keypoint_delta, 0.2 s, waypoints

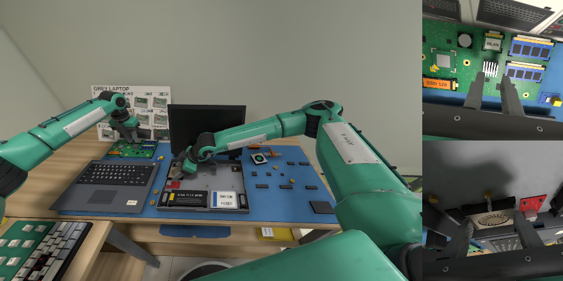R -147 511 375, -64 76 2, -3 0 -100, 59. L -390 464 530, 1 100 0, 100 -1 -6, 23. Base. Camera 1341, 0 66 75, 100 0 0

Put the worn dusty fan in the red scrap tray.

R499485500501501491501501510 L508498497500500496501499504 B500500500
